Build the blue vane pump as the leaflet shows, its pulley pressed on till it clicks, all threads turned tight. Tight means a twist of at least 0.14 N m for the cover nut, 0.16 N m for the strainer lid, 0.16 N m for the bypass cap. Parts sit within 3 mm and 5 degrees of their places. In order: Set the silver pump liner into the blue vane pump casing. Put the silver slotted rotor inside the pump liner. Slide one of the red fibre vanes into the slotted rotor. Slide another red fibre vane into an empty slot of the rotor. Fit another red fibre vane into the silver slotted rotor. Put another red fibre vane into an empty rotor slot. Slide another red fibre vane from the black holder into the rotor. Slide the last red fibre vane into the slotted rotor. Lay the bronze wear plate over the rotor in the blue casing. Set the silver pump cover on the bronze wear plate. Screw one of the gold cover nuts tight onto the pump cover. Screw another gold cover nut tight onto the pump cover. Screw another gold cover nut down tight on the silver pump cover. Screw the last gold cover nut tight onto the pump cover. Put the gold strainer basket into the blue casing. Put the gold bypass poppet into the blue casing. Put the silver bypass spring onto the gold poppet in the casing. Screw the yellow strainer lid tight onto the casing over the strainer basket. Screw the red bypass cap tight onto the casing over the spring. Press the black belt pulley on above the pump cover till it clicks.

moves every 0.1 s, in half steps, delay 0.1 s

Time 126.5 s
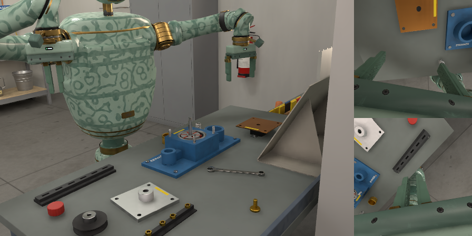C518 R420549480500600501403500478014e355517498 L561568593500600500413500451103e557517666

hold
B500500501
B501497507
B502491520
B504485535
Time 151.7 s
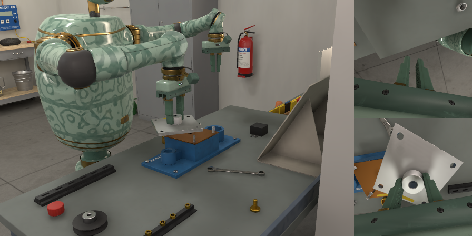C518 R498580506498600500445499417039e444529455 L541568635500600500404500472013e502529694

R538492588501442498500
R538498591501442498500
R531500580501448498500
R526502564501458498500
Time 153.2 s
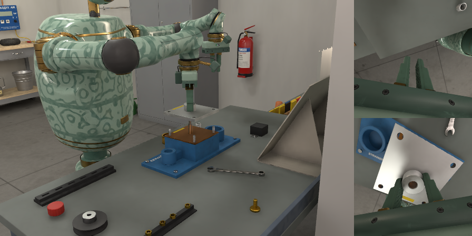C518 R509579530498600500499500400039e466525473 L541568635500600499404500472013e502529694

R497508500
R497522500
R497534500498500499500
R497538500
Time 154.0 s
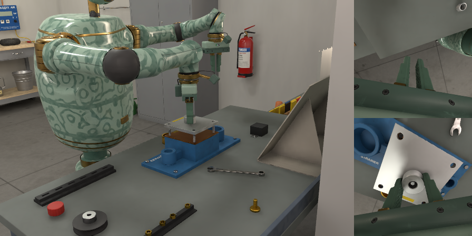C518 R509590530499600499499499400039e466531473 L541568635500600499404500472013e502529694

R498522499
R499520502
R499514502
R499506502
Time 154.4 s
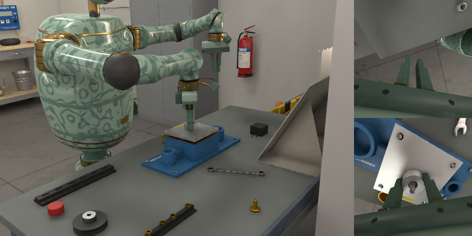C518 R509596530499600499499499400039e466535473 L541568635500600499404500472013e502529694

R498500499
hold
hold
R499496502
R499498502500500500510
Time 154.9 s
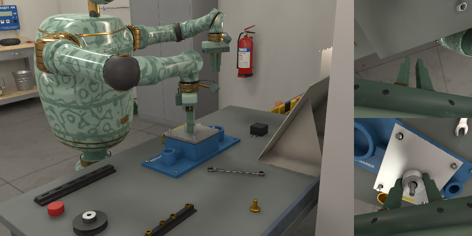C518 R509597530499600499499499400039e466536473 L541568635500600499404500472013e502529694

hold
hold
L498500499
R498498499
R498482499
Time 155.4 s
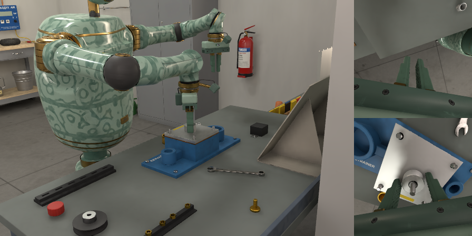C518 R509597530499600499499499400049e466536473 L541568635500600499404500472013e502529694

R498464499
R500440497500498500500
R499428489500494500481
R495442458500480500500
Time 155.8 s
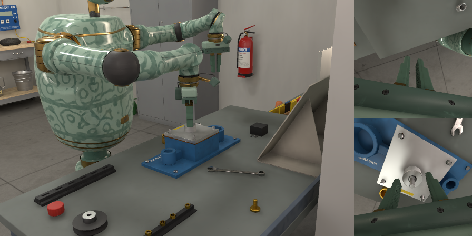C518 R509590530499600499499499400049e466531473 L541568635500600499404500472013e502529694

R494468427500466500500
R493496405500458500500
R493514398500456500500
R493526398500454500500
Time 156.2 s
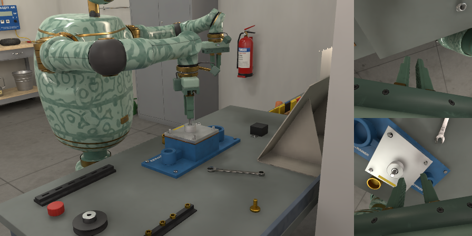C518 R508582519499600500517500401030e458525465 L541568635500600499404500472013e502529694

R493530398500454500500
R494532397499454502500
R493534398497454500500
R493534398498452499500
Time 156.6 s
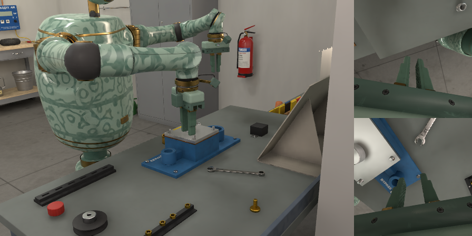C518 R506589495498600500552501414030e447525457 L541568635500600499404500472013e502529694

R493532398500452500500
R491532397500454500500
R493532395498454499500
R493532398498454499500
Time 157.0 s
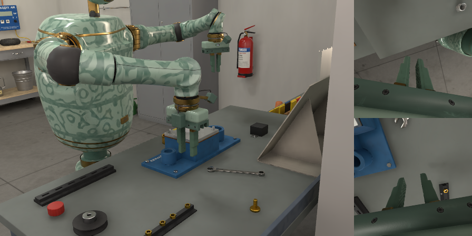C518 R505595476498600500575501434030e438527452 L541568635500600499404500472013e502529694

R493534398498454499500
R494532404500454500500
R495528412500458500500
R495520435498470499500
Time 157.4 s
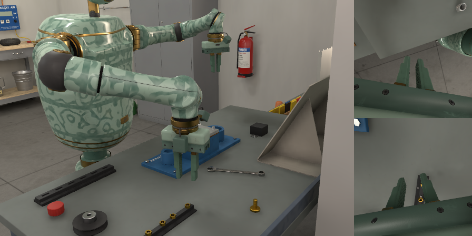C518 R504603452499600500594501466030e435529451 L541568635500600499404500472013e502529694

R496512459498480499500
R498504480
hold
hold
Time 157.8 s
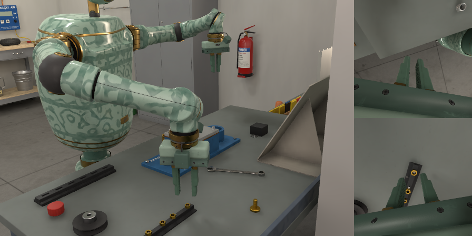C518 R503606442499600500598501481030e435531451 L541568635500600499404500472013e502529694

hold
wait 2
R500500503
hold
hold
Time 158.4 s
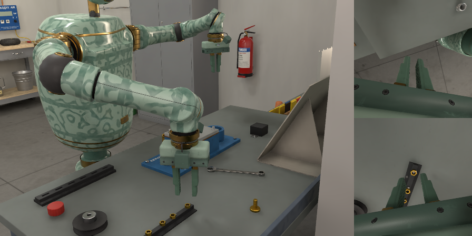C518 R503607442499600500598501481030e435531451 L541568635500600499404500472013e502529694

R500498500
hold
R500500500
R500514500
R500530500
R500536500
R500530500
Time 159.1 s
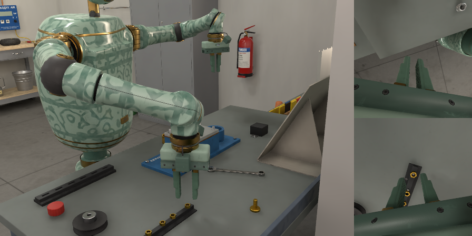C518 R503610442499600500598501481030e436532451 L541568635500600499404500472013e502529694

R500522500
R500514500
R500506500
hold
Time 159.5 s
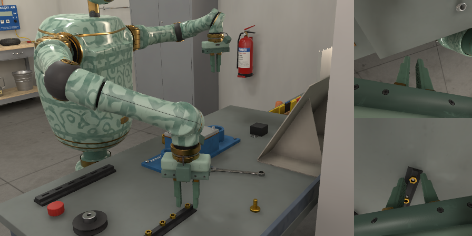C518 R503615442499600500598501481030e437535452 L541568635500600499404500472013e502529694

hold
R499498502500500500470
hold
hold
hold
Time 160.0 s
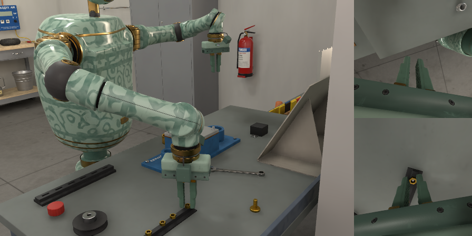C518 R503615442499600500598501481012e437535452 L541568635500600499404500472013e502529694

hold
hold
R498484499
R499466502
R501446508500496500500
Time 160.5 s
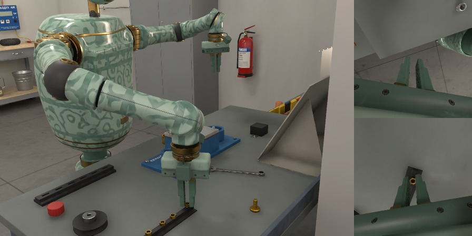C518 R503613442499600500598501481012e437535452 L541568635500600499404500472013e502529694

R500436520500492500500
R500442548500484500500
R503456578500476500500
R503466596500470500500
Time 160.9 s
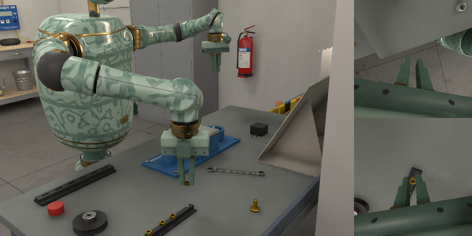C518 R504602447499600499599501488012e434529451 L541568635500600500404500472013e502529694

R504470605502466501500
R504470609502464501500
R504470609502464501500
R505470611500464500500
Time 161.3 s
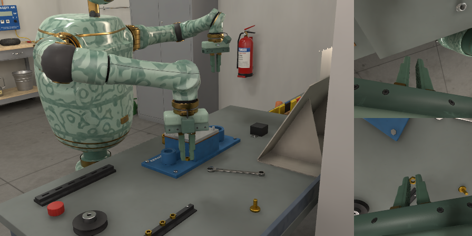C518 R505595471499600499599501515012e437525452 L541568635500600500404500472013e502529694

R505472611500464500500
R504472609502464501500
R504472609502464501500
R504470609502464501500
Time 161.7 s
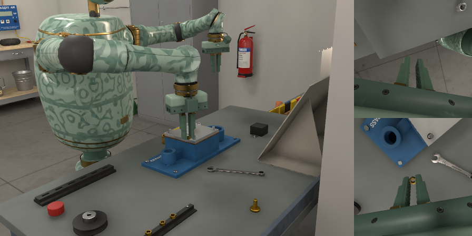C518 R506589494499600499592501540012e445521456 L541568635500600500404500472013e502529694

R504470609500464500500
R505470608500464500500
R505474608502464501500
R505482608503464500500
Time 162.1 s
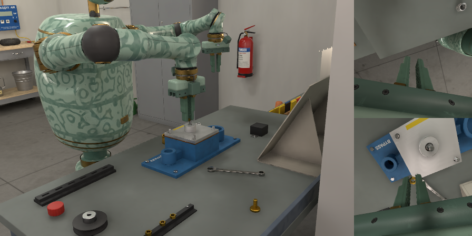C518 R507583517499600498578502563012e457517465 L541568635500600500404500472013e502529694

R504494605501466498500
R503514601501466498500
R503534591502470501500
R502542570502478501500
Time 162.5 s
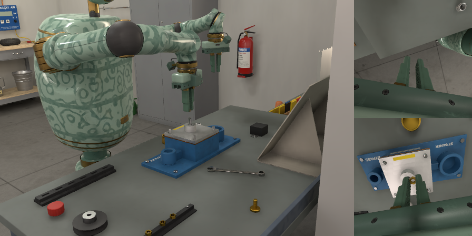C518 R508582537500600498562502579012e469516478 L541568635500600500404500472013e502529694

R500538548501484498500
R499522524501492498500
R499506507
hold
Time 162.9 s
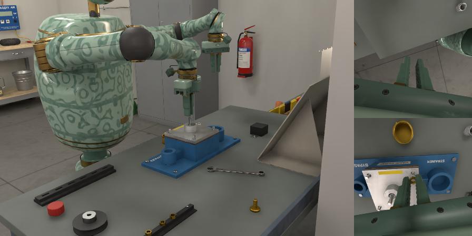C518 R509590548500600499551501586012e475520487 L541568635500600499404500472013e502529694

R498500499500500500500
R500500500
hold
R498500499
R498506499
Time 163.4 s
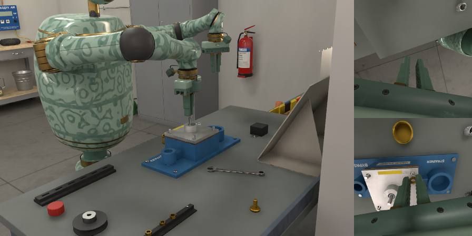C518 R509590548500600499551501586012e475520487 L541568635500600499404500472013e502529694

R498512499
R500520500
R500524500
R500522500
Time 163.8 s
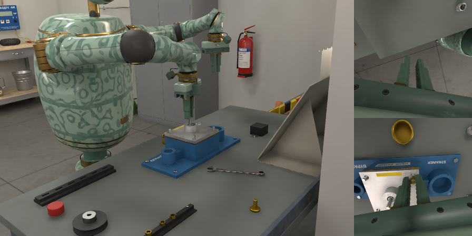C518 R509593548499600499551501586012e475522487 L541568635500600499404500472013e502529694

R500516500
R498512499
hold
R500502500
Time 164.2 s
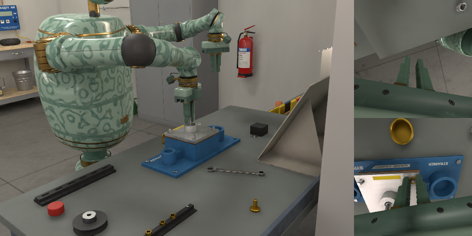C518 R509597548500600499551501586012e476524487 L541568635500600499404500472013e502529694

hold
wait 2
R500502500500544500500
R500502500500588500500
R498502499500606500500
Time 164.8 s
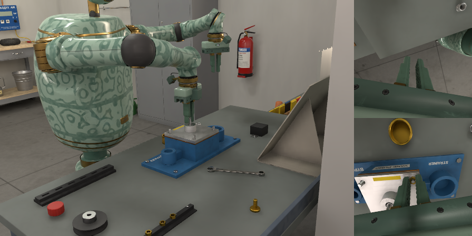C518 R509597548499600499561501580012e476525487 L541568635500600499404500472013e502529694

R498500499500608500500
R498500499500610500500
R498500499500610500500
R498500499500608500500e497532498
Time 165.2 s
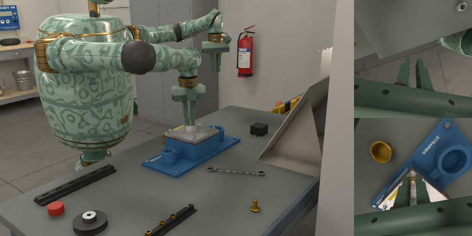C518 R509597548499600499599501514012e475529486 L541568635500600499404500472013e502529694

R498500499500608500500
R498500499500610500500
R498500499500608500500
R498500499500608500500
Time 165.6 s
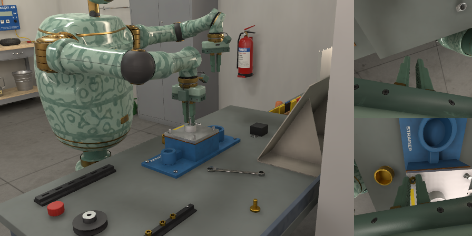C518 R509597548499600499585500447012e475535485 L541568635500600499404500472013e502529694

R498500499500608500500
R498500499500608500500e496536502
R498500499500608500500
R498500499500608500500
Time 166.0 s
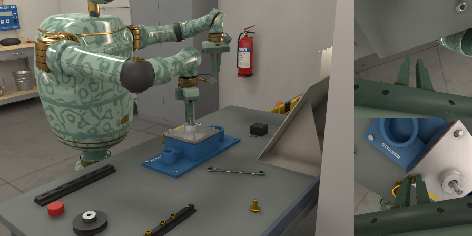C518 R509597548499600499512499401012e474541485 L541568635500600499404500472013e502529694

R498500499499608502500
R498500499500608500500
R498500499500608500500e498514503
R498500499500608500500e499502502
